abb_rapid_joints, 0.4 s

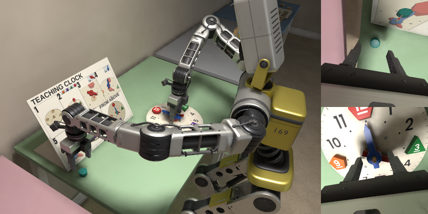R joints 114 25 -123 119 -79 61 95, 350 -81 50, 0 0 -100, -17 -99 0, 62. L joints 100 42 -111 56 -75 82 1, 565 364 79, 0 0 -100, -20 -98 0, 62. Torso joints 297. Base. Camera 117 924 845, 24 -77 -60, -93 -35 8
T_ROB_R: MoveAbsJ [114.5,24.5,-123.1,118.7,-79.3,60.7,94.7], vmax, fine, tool0;
T_ROB_R: g_MoveTo 62.0;
T_ROB_L: MoveAbsJ [99.8,41.7,-111.5,56.4,-75.3,81.9,0.7], vmax, fine, tool0;
T_ROB_L: g_MoveTo 62.3;
Set_torso [297.4];
Set_base [0.0,0.0,0.0];

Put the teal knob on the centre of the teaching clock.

T_ROB_R: MoveAbsJ [122.5,37.9,-124.8,123.9,-75.1,65.8,84.9], vmax, fine, tool0;
T_ROB_L: MoveAbsJ [95.9,41.3,-111.9,55.7,-75.8,77.9,0.4], vmax, fine, tool0;
